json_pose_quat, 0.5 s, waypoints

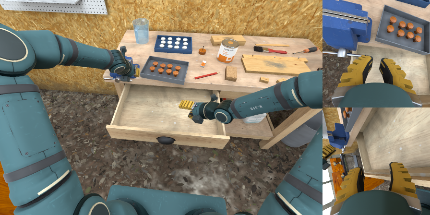R 525 -65 935, 44 65 -62, -10 -65 -75, 55. L 678 218 1001, 61 -9 -78, -5 -100 7, 18. Camera 85 9 1503, 61 6 -79, 11 -99 0
{"right": {"position": [0.525, -0.065, 0.935], "rotation": [0.394, -0.889, 0.138, -0.188], "gripper": 0.055}, "left": {"position": [0.678, 0.218, 1.001], "rotation": [0.042, 0.944, -0.011, 0.326], "gripper": 0.018}}

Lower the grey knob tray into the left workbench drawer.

{"right": {"position": [0.642, -0.065, 0.955], "rotation": [0.216, -0.944, 0.103, -0.227], "gripper": 0.019}, "left": {"position": [0.701, 0.213, 0.976], "rotation": [0.004, 0.951, -0.008, 0.310], "gripper": 0.017}}
